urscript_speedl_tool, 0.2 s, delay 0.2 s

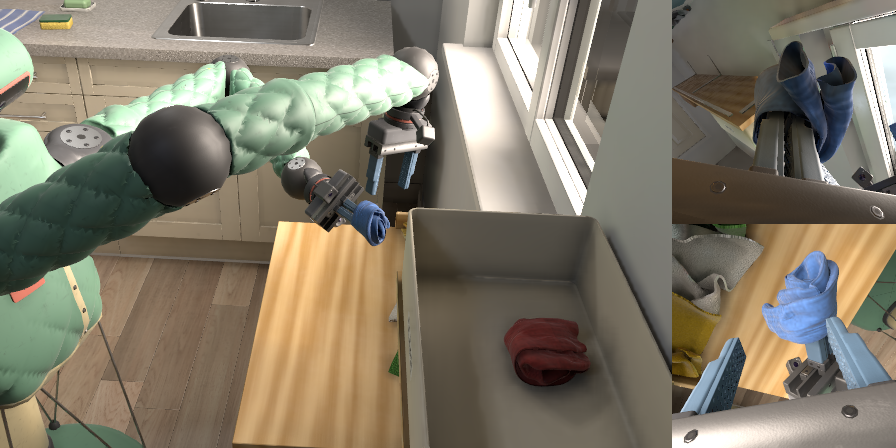R 112 646 1085, -13 99 -9, -81 -16 -57, 67. L 72 716 1065, 59 -5 -81, 62 -61 49, 3. Camera 933, 1 56 83, 100 -3 0

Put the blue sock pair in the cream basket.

speedl(in_tool([0.035, 0.067, 0.025, 0.18, 0.00, 0.00]), a=5) # right
rq_move(73) # right
speedl(in_tool([-0.002, 0.000, 0.007, 0.02, -0.05, -0.61]), a=5) # left
rq_move(255) # left
